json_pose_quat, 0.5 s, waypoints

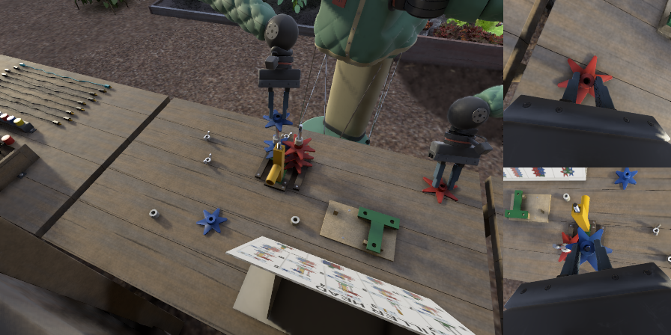R 737 164 197, 43 35 -83, 63 -78 0, 27. L 494 605 23, 47 30 -83, 53 -84 0, 27. Camera 1178 544 698, -40 -47 -79, -71 70 -6
{"right": {"position": [0.737, 0.164, 0.197], "rotation": [0.097, -0.901, -0.321, -0.274], "gripper": 0.027}, "left": {"position": [0.494, 0.605, 0.023], "rotation": [0.080, -0.919, -0.267, -0.280], "gripper": 0.027}}

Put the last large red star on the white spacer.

{"right": {"position": [0.737, 0.164, 0.140], "gripper": 0.001}, "left": {"position": [0.494, 0.603, 0.032], "rotation": [0.082, -0.918, -0.266, -0.282], "gripper": 0.000}}
